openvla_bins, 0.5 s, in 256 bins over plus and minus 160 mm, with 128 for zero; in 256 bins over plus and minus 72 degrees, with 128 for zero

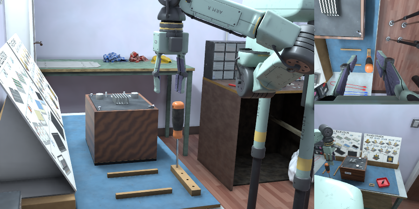R 32 -51 1043, -4 97 23, 95 -4 32, 52. Base. Camera 441, 4 -97 -24

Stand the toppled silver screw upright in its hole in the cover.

115 128 150 125 211 148 111 128 128 128
